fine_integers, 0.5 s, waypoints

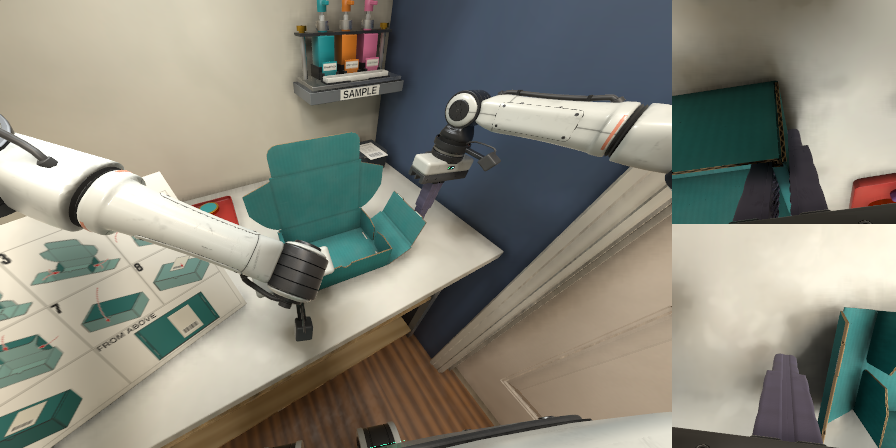R 544 -290 71, -3 12 -99, -23 96 13, 0. L 457 47 26, 57 14 -81, -24 97 0, 9. Base. Head -9 45. Camera 150 -12 467, 70 -11 -70, -15 -99 0
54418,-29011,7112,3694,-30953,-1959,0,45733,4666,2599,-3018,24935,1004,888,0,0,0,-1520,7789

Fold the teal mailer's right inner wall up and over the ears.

53447,-24506,8005,3706,-30777,-3590,4000,45781,4633,1903,-3000,24944,1004,605,-2,-1,0,-1525,7787
